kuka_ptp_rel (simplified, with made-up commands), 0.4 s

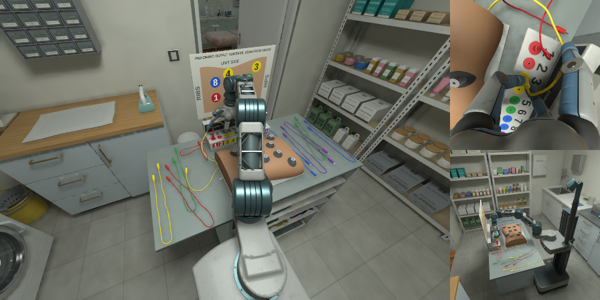R joints 13 9 43 59 -35 77 36, 692 -148 997, 4 13 -99, 91 -41 -1, 6, tips 0 -12 157, 96 0 157, 0 13 158, -96 0 156. Torso joints 596. Base. Camera 15 132 1570, 65 -27 -71, -38 -93 0

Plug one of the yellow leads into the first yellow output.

PTP_REL {A1 -1.13, A2 1.06, A3 -1.65, A4 3.94, A5 5.60, A6 -2.34, A7 -5.69}
GRIP(0.0)
